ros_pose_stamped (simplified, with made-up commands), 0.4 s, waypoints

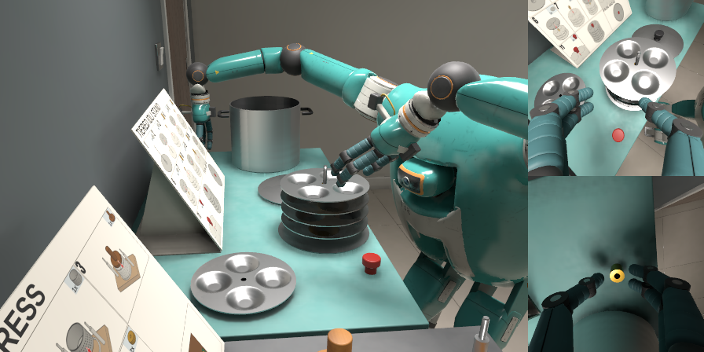R 408 -673 920, -1 0 -100, -56 -83 1, 34, tips 0 -25 145, 12 26 146, -12 25 147. L 387 51 1064, 19 -65 -74, -98 -16 -11, 64, tips 0 41 146, 12 -39 146, -12 -40 147. Base. Camera 893 644 1356, -44 -82 -36, -88 48 -2
right_pose: {position: {x: 0.4077, y: -0.6729, z: 0.9195}, orientation: {x: 0.956, y: -0.294, z: -0.007, w: 0.002}}
right_gripper: {position: 0.0338}
right_thumb: {thumb_x: 0.0000, thumb_y: -0.0254, thumb_z: 0.1454}
right_index: {index_x: 0.0115, index_y: 0.0258, index_z: 0.1462}
right_middle: {middle_x: -0.0115, middle_y: 0.0250, middle_z: 0.1467}
left_pose: {position: {x: 0.3868, y: 0.0508, z: 1.0636}, orientation: {x: 0.699, y: -0.617, z: 0.306, w: 0.193}}
left_gripper: {position: 0.0635}
left_thumb: {thumb_x: 0.0000, thumb_y: 0.0410, thumb_z: 0.1456}
left_index: {index_x: 0.0115, index_y: -0.0394, index_z: 0.1465}
left_middle: {middle_x: -0.0115, middle_y: -0.0398, middle_z: 0.1468}
base: {forward: 0.0000, left: 0.0000, turn_left: 0.000}

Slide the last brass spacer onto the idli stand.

right_pose: {position: {x: 0.4073, y: -0.6730, z: 0.9026}, orientation: {x: 0.956, y: -0.293, z: -0.006, w: 0.002}}
right_gripper: {position: 0.0198}
right_thumb: {thumb_x: 0.0000, thumb_y: -0.0177, thumb_z: 0.1454}
right_index: {index_x: 0.0115, index_y: 0.0196, index_z: 0.1462}
right_middle: {middle_x: -0.0115, middle_y: 0.0172, middle_z: 0.1467}
left_pose: {position: {x: 0.3874, y: 0.0556, z: 1.0730}, orientation: {x: 0.702, y: -0.613, z: 0.307, w: 0.192}}
left_gripper: {position: 0.0639}
left_thumb: {thumb_x: 0.0000, thumb_y: 0.0417, thumb_z: 0.1456}
left_index: {index_x: 0.0115, index_y: -0.0397, index_z: 0.1465}
left_middle: {middle_x: -0.0115, middle_y: -0.0395, middle_z: 0.1468}
base: {forward: -0.0001, left: 0.0002, turn_left: 0.000}
